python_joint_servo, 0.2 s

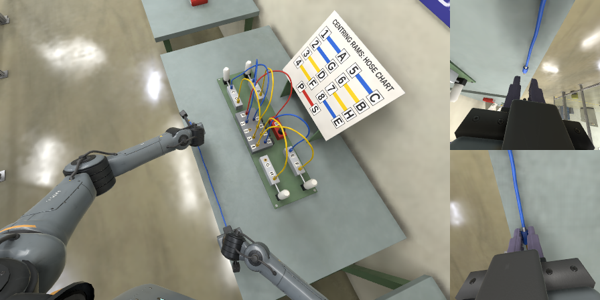R joints 3 23 -72 98 -17 -69 52, 190 -9 27, 11 9 -99, 61 -79 0, 14. L joints 36 30 -67 65 -12 -59 -73, 594 300 78, 49 37 -79, -61 80 0, 20. Torso joints 627. Base. Camera 213 16 934, 35 11 -93, 29 -96 0
right.servo_j([0.060, 0.409, -1.253, 1.713, -0.289, -1.211, 0.906])
right.gripper.move(0.014)
left.servo_j([0.625, 0.517, -1.175, 1.132, -0.216, -1.024, -1.267])
left.gripper.move(0.020)
torso.move(0.627)
base.move(0.000, 0.000, 0.000)

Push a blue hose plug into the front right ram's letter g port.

right.servo_j([0.067, 0.428, -1.288, 1.705, -0.257, -1.187, 0.907])
right.gripper.move(0.000)
left.servo_j([0.625, 0.518, -1.175, 1.135, -0.217, -1.026, -1.266])
